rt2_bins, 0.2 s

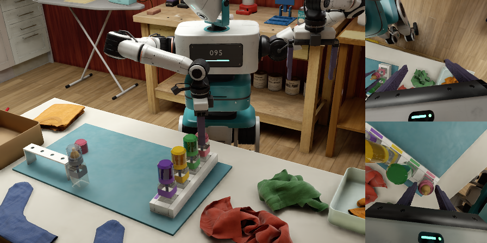R 390 -44 135, 0 0 -100, -99 -13 0, 61. L 288 333 331, 0 0 -100, 0 100 0, 128. Base. Camera 1699 81 916, -87 -13 -48, -12 99 -5

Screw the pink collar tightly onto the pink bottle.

0 129 128 128 128 128 136 134 128 128 128 128 128 128 0 128 128 128
